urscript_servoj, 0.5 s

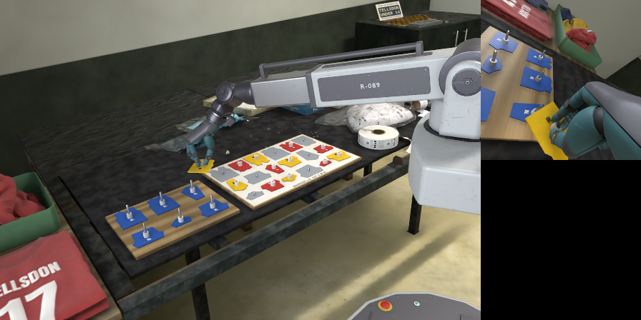R joints 5 80 153 29 -54 -52, 752 27 99, 0 1 -100, 82 58 0, 7, tips 16 37 122, 24 60 122, 6 58 123, -8 29 68, -17 31 60. Torso joints 649. Base. Camera 84 985 662, 43 -79 -44, -89 -45 -8
servoj([0.0830, 1.3963, 0.153, 0.5078, -0.9398, -0.9005])
rq_move(237)
set_thumb([0.016, 0.037, 0.122])
set_index([0.024, 0.060, 0.122])
set_middle([0.006, 0.058, 0.123])
set_ring([-0.008, 0.029, 0.068])
set_little([-0.017, 0.031, 0.060])
set_torso([0.649])
set_base([0.000, 0.000, 0.0000])

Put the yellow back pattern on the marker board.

servoj([0.2054, 1.3583, 0.076, 0.1091, -0.7215, -0.1770])
rq_move(255)
set_thumb([0.015, 0.044, 0.120])
set_index([0.023, 0.059, 0.122])
set_middle([0.006, 0.053, 0.121])
set_ring([-0.008, 0.029, 0.066])
set_little([-0.016, 0.031, 0.060])
set_base([0.000, 0.000, 0.0004])
